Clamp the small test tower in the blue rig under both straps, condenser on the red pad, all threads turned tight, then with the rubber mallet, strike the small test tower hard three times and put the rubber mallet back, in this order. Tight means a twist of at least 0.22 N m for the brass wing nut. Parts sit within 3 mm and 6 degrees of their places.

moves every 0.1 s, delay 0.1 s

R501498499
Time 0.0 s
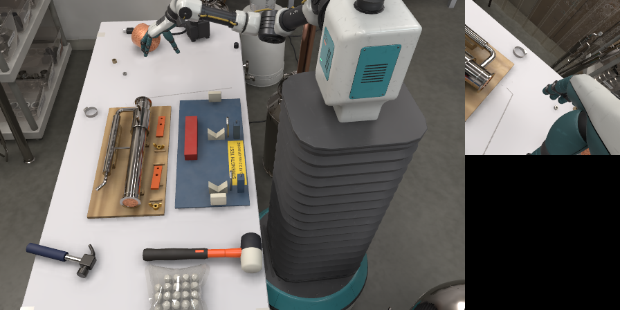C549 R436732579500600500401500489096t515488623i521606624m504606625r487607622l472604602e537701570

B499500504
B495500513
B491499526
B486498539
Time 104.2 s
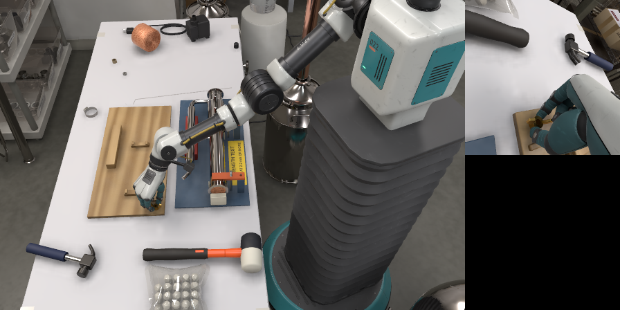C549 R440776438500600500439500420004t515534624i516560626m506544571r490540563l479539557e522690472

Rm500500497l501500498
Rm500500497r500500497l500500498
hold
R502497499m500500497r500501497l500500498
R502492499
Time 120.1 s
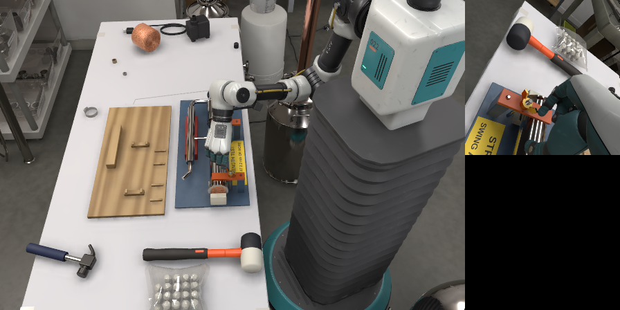C549 R495751463500600501486501401022t515515625i517562622m507543574r490541566l479539560e570714511

Ri498516503
R501499498i498516503
hold
hold
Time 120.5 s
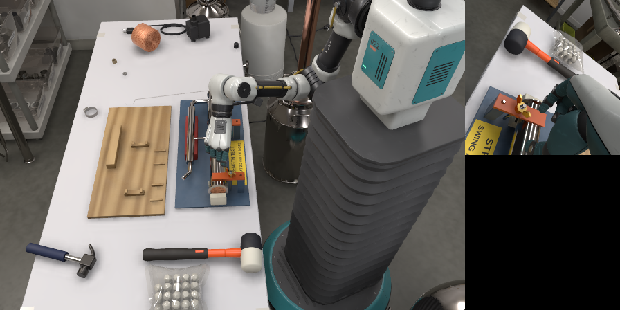C549 R495747462500600501486501401029t515515625i516574625m507543574r490541566l479539560e569714511

B500500502
B501500511
B502499523
B503499537
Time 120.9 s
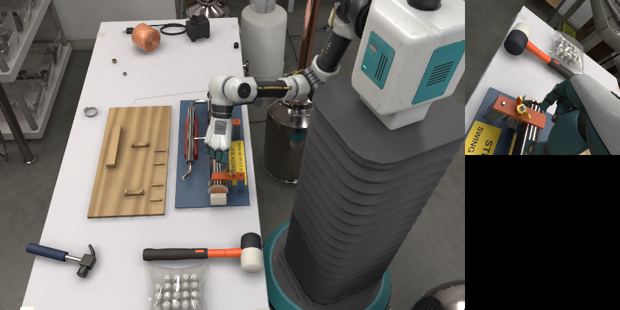C549 R495747460500600501488501401031t515515624i516577625m507543574r490541566l479539560e566714510

R499499499 B504498549
B505498559
B505498567
B506498574
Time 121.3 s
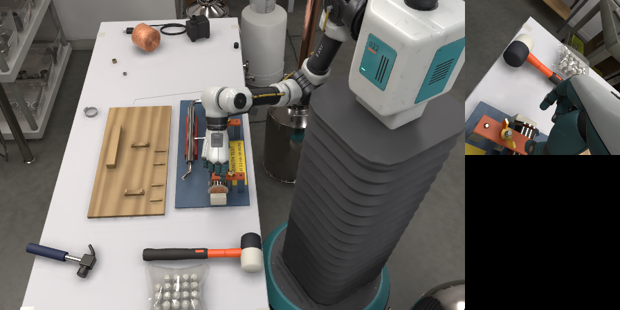C549 R493747444500600501503501400031t515515624i516577625m507543574r490541566l479539560e555714504

B506498578
B507498579
B506498577
B506498573
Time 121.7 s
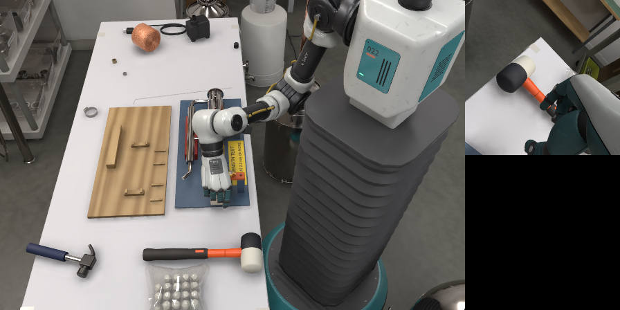C549 R494747423500600501523501403031t515515624i516578625m507543574r490541566l479539560e545714495

B505498569
B505498561
B504499549
B503499537
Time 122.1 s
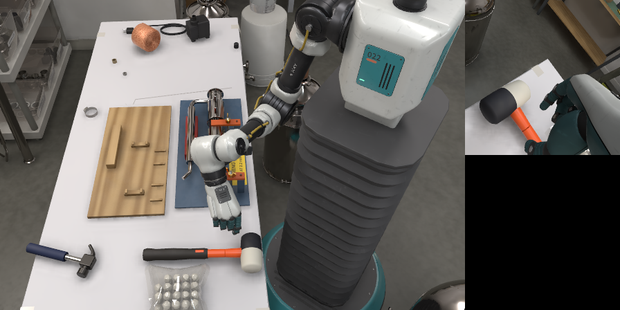C549 R500747402500600501542501409031t515515624i516578625m507543574r490541566l479539560e535714484

B502499525
B501499512
hold
hold
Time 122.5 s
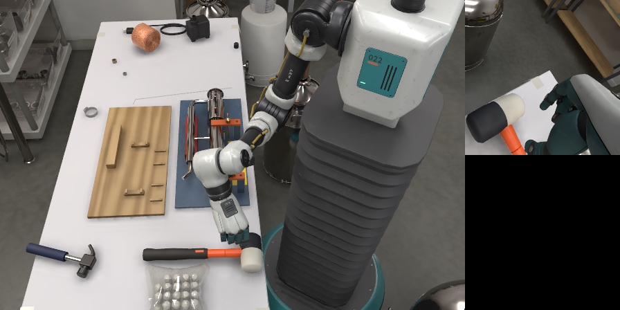C549 R503747394500600501549501413031t515515624i516578625m507543574r490541566l479539560e532714478

hold
hold
hold
R480505500500507500500t500504500i499498500
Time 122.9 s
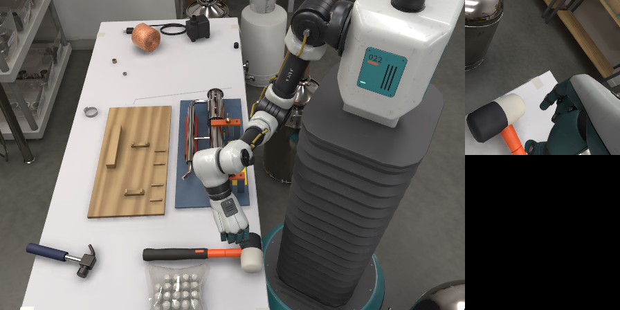C549 R503747395500600500549501413031t515515624i516578625m507543574r490541566l479539560e532714478

R458512500500514500500t500509499i500493499m500500499r500500499l500500499
R444516501500519500500t500504500i500497500m499500500r500499500
R444516500500520500500t501508499i501493499m500500498r500500498l500500498
R445515500499519500500t500498500i500502500m500500501r500500501l500500501
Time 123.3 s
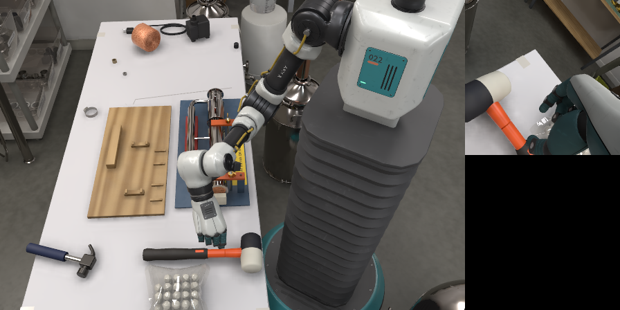C549 R487752395500600501532501405022t515521624i515573625m506543574r490540566l479539559e523711481

R445515500499519501500l500500501
R445515500500519501500r500500501
R449515500500518501500
R467509500500512501500
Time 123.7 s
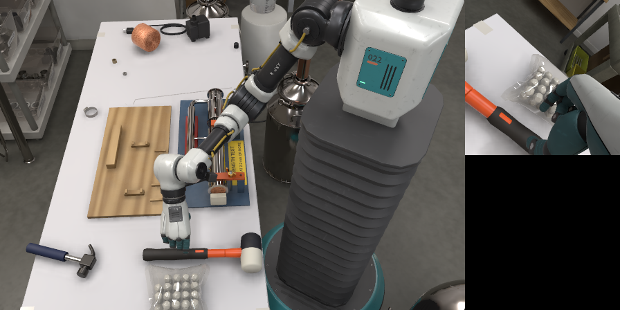C549 R466759395501600500507500400024t515520624i515575625m506543574r490540566l479539560e513707481

R486503500
hold
hold
hold
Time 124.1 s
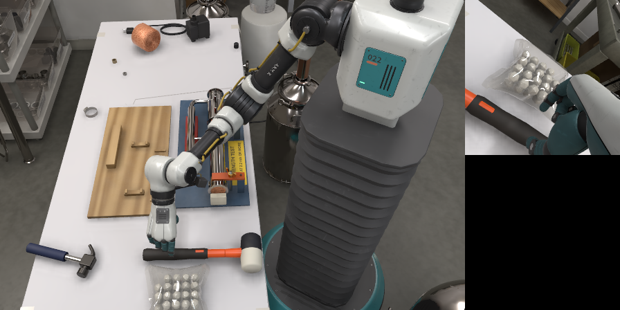C549 R459761395500600500500500400025t515520624i515575625m506543574r490540566l479539560e511706478

hold
R502516501
R502533502
R503540503
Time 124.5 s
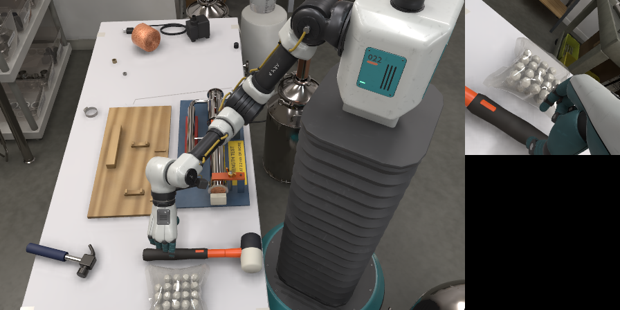C549 R460765396500600500500500400025t515520624i515575625m506543574r490540566l479539560e511706478

R502532501
R502523500
R501516499
R501508500
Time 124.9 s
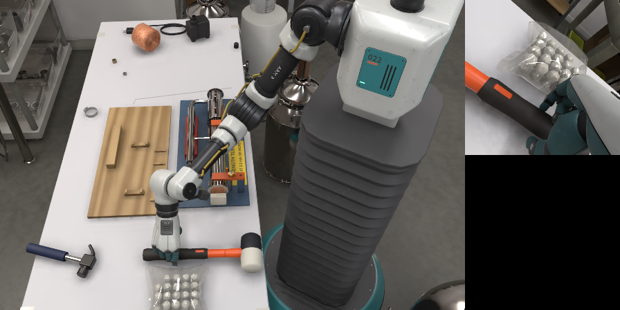C549 R460777396500600500500500400025t515520624i515575625m506543575r490540566l479539560e514708473

hold
hold
Rt500505500i500496500
Ri500491500
hold
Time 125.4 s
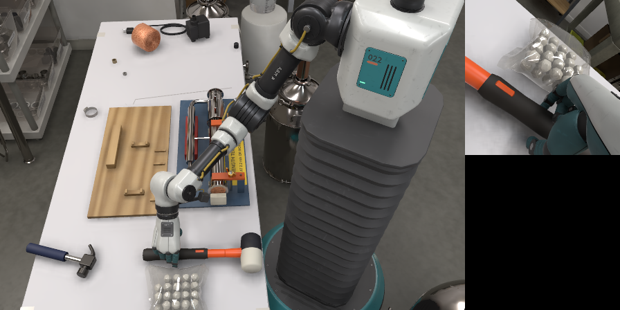C549 R460778396500600500500500400024t515520624i515574625m506543574r490540566l479539560e514708472

Rt500503500i500496500
Rt500503500i500498500
Rt500503500i500501500
Rt500501500i500499500
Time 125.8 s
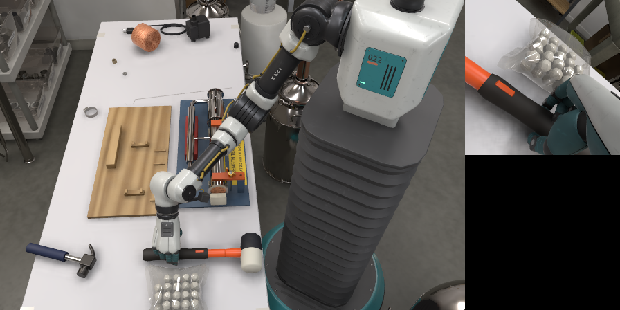C549 R460778396500600500500500400015t515525624i515567625m506543574r490540566l479539560e514708472

Rt501507498i501491498m500500498r500500498l500500498
Rt501515496i502483495m500500497r500500497l501500497
Rt501518495i502482494m500500497r500500497
Rm500500497r500500497l501501497
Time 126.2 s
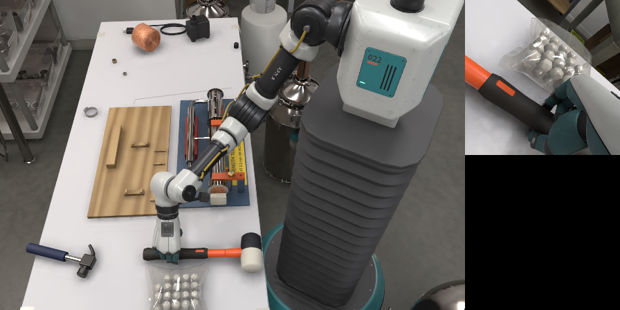C549 R460779396500600500500500400011t515528624i516564624m507543572r490540564l479539558e514708472

Rt501516496i502485496m500500497r500500497
R501496499t501514496i502486496m500500497r500500497l500500498
R502488499503500504500t501513497i502487497m500500497r500500497l500500498
R503479499506501509500t501511497i502489497m500500497l500500498
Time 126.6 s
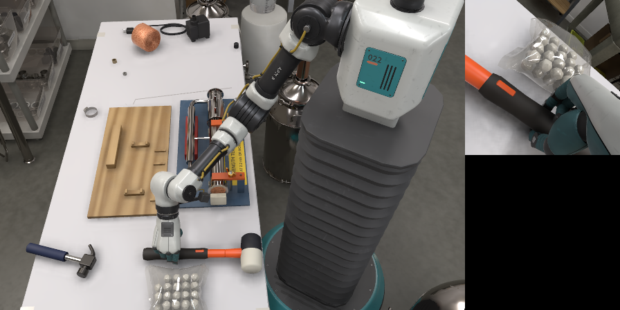C549 R460778396500600501500501400010t515529624i515564625m507544568r490540560l479540555e514708472

R504473499508501512500t501509498i502491498m500500497r500501497l500501498
R504472499508501512500t501507498i501493498m500500497l500501498
R504473499509501512500t500506499i500495499
R503475499511502512500t500505499i500496499m500501498r499501499l500501499
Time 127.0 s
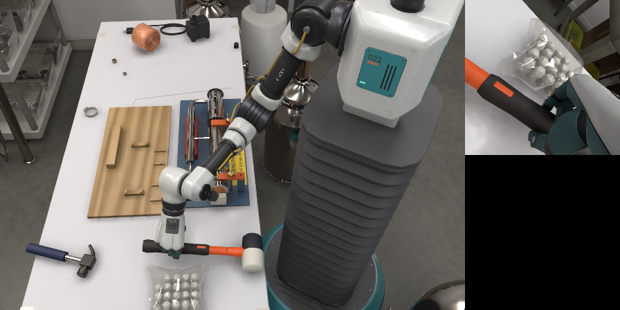C549 R461769396485598511498511401010t516528624i516563625m507544565r490541557l478541552e519710473

R503479498515504510500r499502499
R503483497520506508500t499503499i501497499m500501500
R503487497524508506500t498502499m500500501r500501501l500500501
R504489498526509505500t498503499i500497499m500500502r500500502
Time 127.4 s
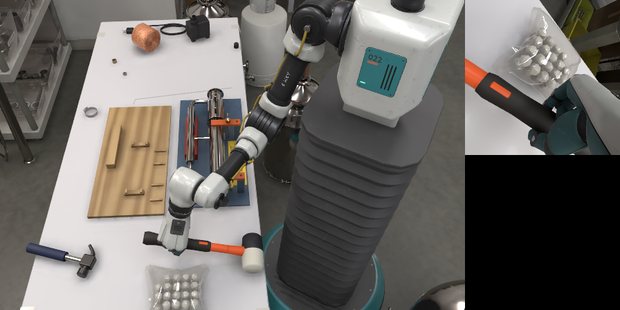C549 R461762397475591533489531405009t516530624i516563624m507545563r490543556l478542551e526713465

R504490498527509504500t498504499i500496499l501499501
R504490498527509504500t499506499i500495499
R504490498527509505500t501506499m499500500r500500499l501500499
R504491499527509505500
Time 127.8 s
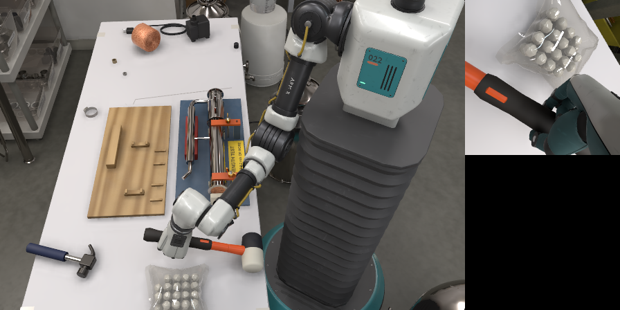C549 R462758398476572565476560424009t515530624i515562624m507544564r490542558l479541553e529710446

R505491499527509505500t501503499i501497499
R504492499526508504500t500502500i500498500m500500502l500500501
R504494499517505503500t500501500i500499500m500500503r500499502l500499502
R503496500t500501500i500500501m500500504r500499503l500499503
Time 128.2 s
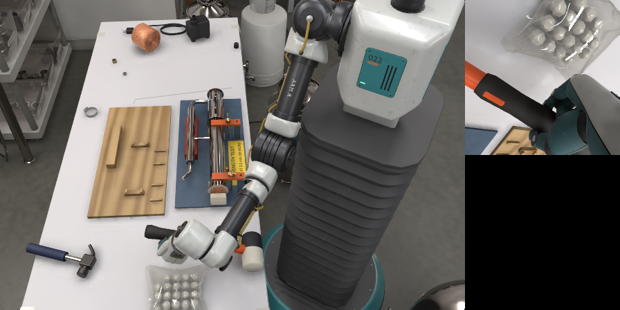C549 R463754398482544588464580452009t515530624i516563625m506544564r490542557l478541552e528702429

Rt499500500m500500504r500499503
Ri500499500m500500504r500500503l501499502
Rt500499500m500500504l501499502
Ri500498499r500499502l501500502
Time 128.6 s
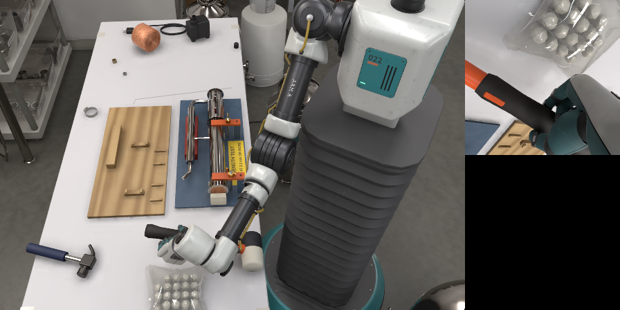C549 R464754399482542589463581454011t514529624i515565626m506544568r490541561l479540555e528700426

Rt501501500i500496499m500500503r500499502l500500502
R501498500t501511497i501487496m500500501r500500501l500500501
Rt502521493i503477492m500500499r500501498l500500499
Rt503527490i505471488m500500497r500500497l501501498
Rt503526490m500500497r500500497l501501498
Rt503527489m500500497r500500497l501501498
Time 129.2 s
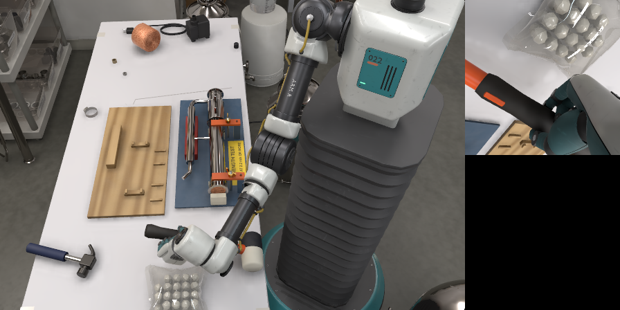C549 R464754398482542589463581455007t515531624i516562625m506544568r490541561l479540556e528700426

R502499501499500500500m500500497l500500498
R501499503491497498500i502474489m500501498r500501497l500500498
R500499506483494496500m500501498l500500498
R499498509476491496500
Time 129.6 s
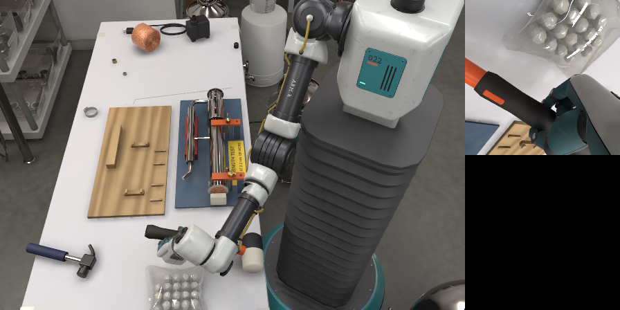C549 R464754398481545588464580452006t517533623i518562625m506545564r490541558l479540553e528701428

R498498510472490496500r499501498l500501498
R498499511470489495500
R497499510469489495500
R497500510468489495500
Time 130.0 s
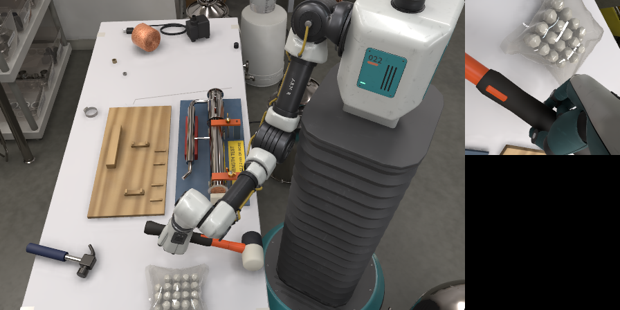C549 R462755401475572564476560423006t517533623i516560624m506547563r490542556l478541551e530710447

R498501511468490495500
R498503511468491495500
R498505511468492495500
R499507511468493494500
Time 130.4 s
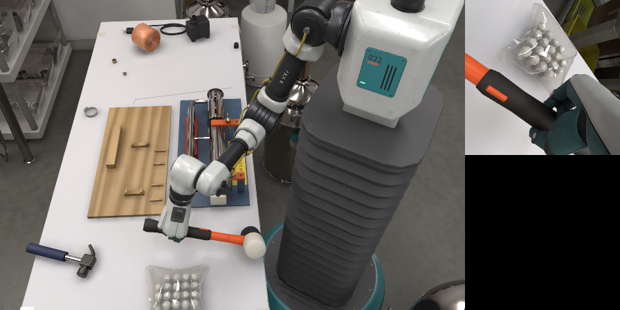C549 R461757404474593526492524403006t517533623i516560624m506546563r490542556l478542551e523712476

R500508512468493494500
R499508511471494495500
R498506509478496496500
R498504506483497497500
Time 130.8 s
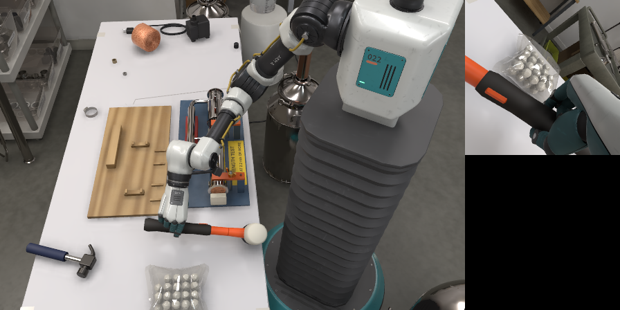C549 R461760406480597484502484401006t516533623i516560624m506546562r490542556l478542551e515702501

R499503504487498498500
R499504504488498498500
R499503504489498498500
R500501502492499498500
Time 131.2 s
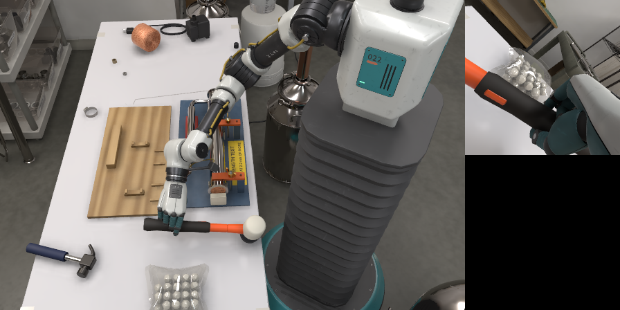C549 R460762408484592464505465407006t515532623i517560624m506546562r490542556l478542551e510696506

hold
hold
hold
hold
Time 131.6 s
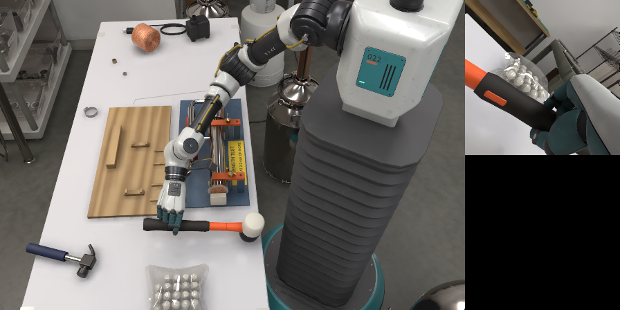C549 R460763408485589458506458409006t515532623i517559624m506546562r490542556l478542551e508694507

Rt502513496i502488496
R501499499t501500500i500499500
Rt500498500i500502500
Rt500499500
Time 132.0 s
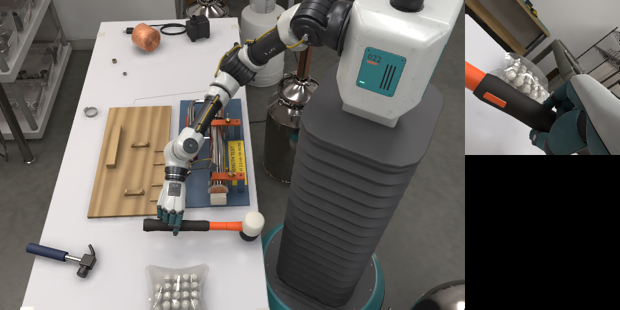C549 R460763408486589458506458409009t515530624i517560625m506545563r490542556l478542551e508694507

Rm500501500
Ri500501500
hold
Rt501502499
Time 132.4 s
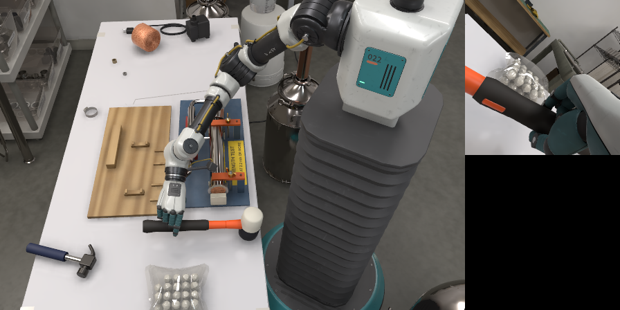C549 R460763408486589458505458409011t514528624i517562625m506546563r490542556l478542551e508694507

R501499500503498500500
R501501501509496500500
R501503502514494499500
R500504502517494499500t501499501i499502501m500497512r500498510l501498508
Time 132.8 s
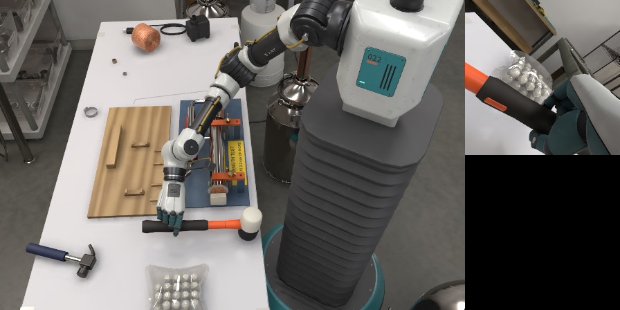C549 R460764409487592464509464407011t515529623i517563625m506546563r490542556l478542551e508695506

R500504503517494499500t501503500i499498499m500497510r500498509
R500504503517494499500t501505500i500496499m500499505r500499504l501499503
R500504504516494499500t500505499i500495499m500500497r500501498
R500504503517494499500t500503500i500496500r500500497
